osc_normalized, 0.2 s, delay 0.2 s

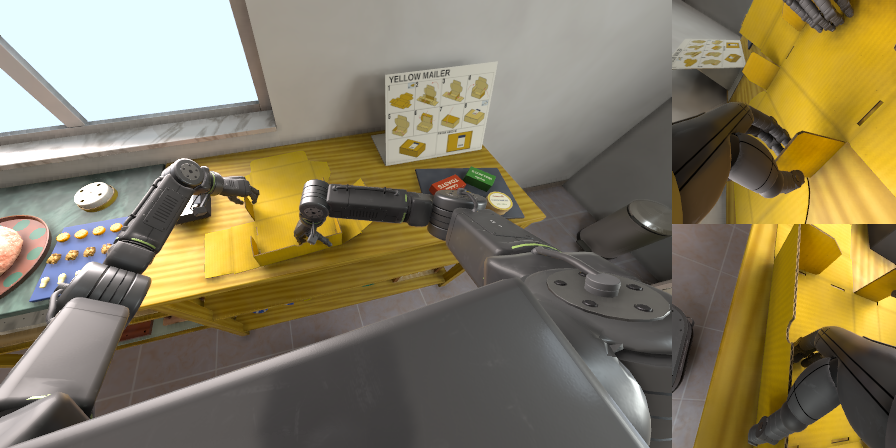R 425 -50 34, -21 -36 -91, 49 77 -42, 81, tips 13 -7 104, 18 89 104, 3 88 105, -11 90 102, -24 88 86. L 621 124 62, 26 0 -96, 0 100 0, 23, tips 13 -22 104, 20 -57 105, 5 -58 106, -8 -34 55, -18 -33 50. Base. Head -17 58. Camera 115 -20 631, 51 -15 -85, -29 -96 0

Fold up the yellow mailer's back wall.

[0.000, 0.000, 0.000, 0.000, 0.000, 0.000, -1.00, 0.000, 0.000, 0.000, 0.000, 0.000, 0.000, 0.000, 0.000, 0.000, 0.000, 0.000, 0.000, 0.000, 0.000, 0.000, 0.000, 0.000, 0.000, 0.000, 0.000, 0.000, 0.72, 0.000, -0.012, 0.000, 0.000, 0.015, 0.000, 0.000, 0.015, 0.000, 0.000, 0.000, 0.000, 0.000, 0.000, 0.000, 0.000, 0.000, 0.000, 0.000, 0.000]
